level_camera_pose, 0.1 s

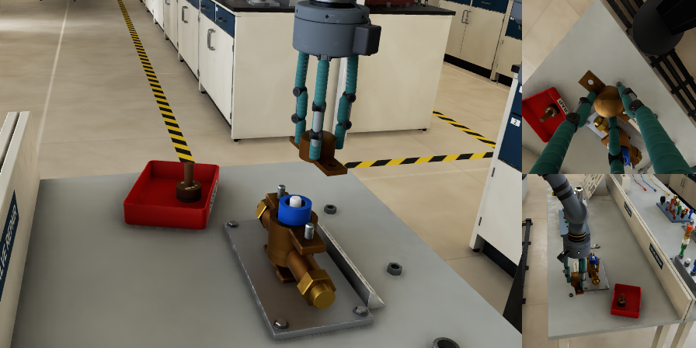R 102 282 736, 0 100 1, 95 -1 30, 53. Camera 396, 2 42 91, 100 -6 0
R526571434500600501595499530053

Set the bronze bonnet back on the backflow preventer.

R523565422500600501595500530043
